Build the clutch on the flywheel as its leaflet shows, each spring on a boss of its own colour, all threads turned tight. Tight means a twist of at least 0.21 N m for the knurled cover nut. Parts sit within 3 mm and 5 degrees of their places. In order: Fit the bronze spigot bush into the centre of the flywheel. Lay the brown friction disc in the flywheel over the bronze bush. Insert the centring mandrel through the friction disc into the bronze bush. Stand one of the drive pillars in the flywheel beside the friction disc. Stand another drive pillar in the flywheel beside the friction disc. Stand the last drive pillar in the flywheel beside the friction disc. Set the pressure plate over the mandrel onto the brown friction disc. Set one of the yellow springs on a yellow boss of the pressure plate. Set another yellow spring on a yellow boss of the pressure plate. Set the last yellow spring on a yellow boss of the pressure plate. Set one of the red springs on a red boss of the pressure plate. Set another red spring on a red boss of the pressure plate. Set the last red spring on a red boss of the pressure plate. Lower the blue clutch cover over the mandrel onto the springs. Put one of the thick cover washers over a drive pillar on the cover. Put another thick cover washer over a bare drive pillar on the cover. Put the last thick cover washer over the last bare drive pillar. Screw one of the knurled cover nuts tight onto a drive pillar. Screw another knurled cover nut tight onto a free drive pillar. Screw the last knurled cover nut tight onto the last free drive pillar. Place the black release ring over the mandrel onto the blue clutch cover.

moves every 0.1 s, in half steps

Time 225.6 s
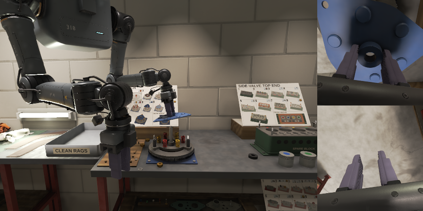C510 R471567363499600501539500592030e393510405 L515556484516598494537500593044e432508531

L497516461507502519500
L496522458509504520500
L498522468507504514500
L499518483502502510500
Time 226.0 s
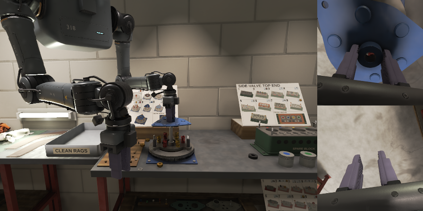C510 R471567363499600501539500592030e393510405 L514561476503600499539500592044e444511530

L499510494
hold
hold
hold
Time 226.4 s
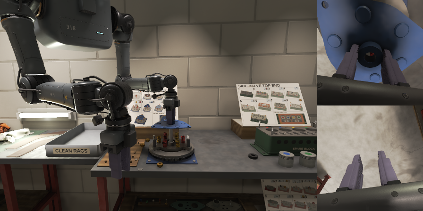C510 R471567363499600501539500592030e393510405 L514564476501600499539500592044e444511527

L500504500
L500516500502500499500
L500522500
L500526500
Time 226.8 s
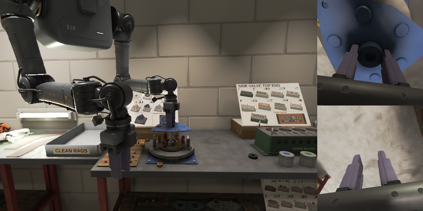C510 R471567363499600501539500592030e393510405 L514568476501600500539499592044e443511526

L502528499
L502528499
L502520499
L501512502
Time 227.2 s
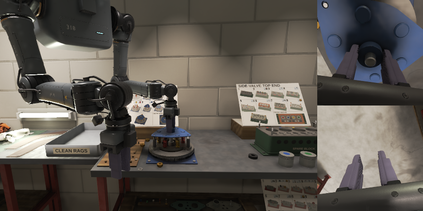C510 R471567363499600501539500592030e393510405 L514575476501600500539499592044e439512520

L501504502
hold
hold
hold
L502500499
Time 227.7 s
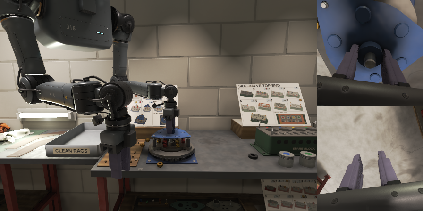C510 R471567363499600501539500592030e393510405 L514576476501600500539500592044e438512519

L502508499
L502510499498500501500
L502506499
hold
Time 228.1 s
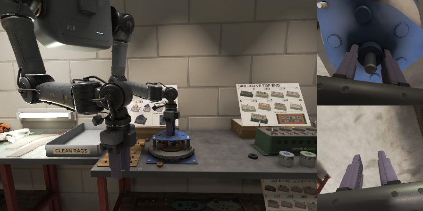C510 R471567363499600501539500592030e393510405 L514579475500600499539500592044e437512516

L503496501
hold
hold
L502500499500500500510
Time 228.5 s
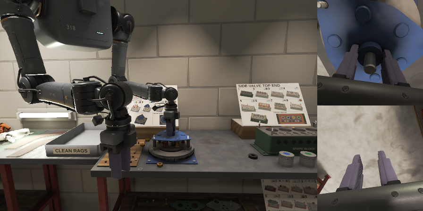C510 R471567363499600501539500592030e393510405 L514580476501600499539500592044e437512515

L502502499500498500509
hold
L500500500500500500500
hold
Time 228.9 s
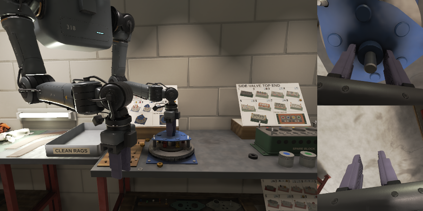C510 R472567363499600501539500592030e393510405 L514580475501600499539500592053e437512515

hold
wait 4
L498500501
hold
hold
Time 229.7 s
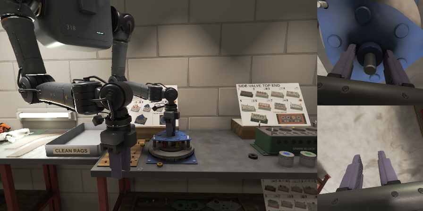C510 R471567363499600501539500592030e393510405 L514580476501600499539500592053e437512515

hold
R499500522500490500507 L500480500
R501498548500480500500 L499456498
R503500576500470500500 L497436495499504498500
